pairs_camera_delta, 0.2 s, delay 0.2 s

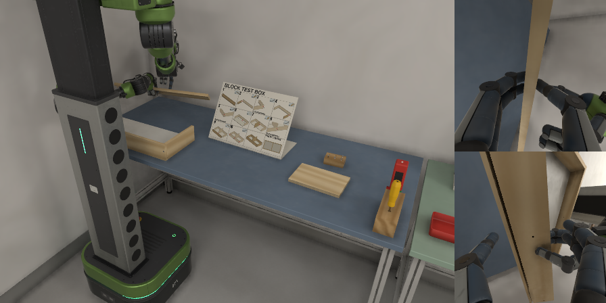R -341 -374 2052, -14 98 -13, -14 -15 -98, 105, tips 0 -62 146, 12 60 147, -12 61 147. L -402 -345 2035, 13 21 97, 13 -97 19, 8, tips 0 14 144, 12 -11 146, -12 -11 147. Base. Camera 905, -1 -86 -50

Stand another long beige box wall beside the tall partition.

R: position x=+2 y=-17 z=+2 rotation rx=+0.1 ry=+0.0 rz=+0.0 grip=+1 thumb thumb_x=+0 thumb_y=+0 thumb_z=+0 index index_x=+0 index_y=+0 index_z=+0 middle middle_x=+0 middle_y=+0 middle_z=+0 | L: position x=+0 y=-1 z=-1 rotation rx=+0.1 ry=+0.1 rz=-0.2 grip=-8 thumb thumb_x=+0 thumb_y=-36 thumb_z=-24 index index_x=+0 index_y=+30 index_z=-17 middle middle_x=+0 middle_y=+33 middle_z=-19
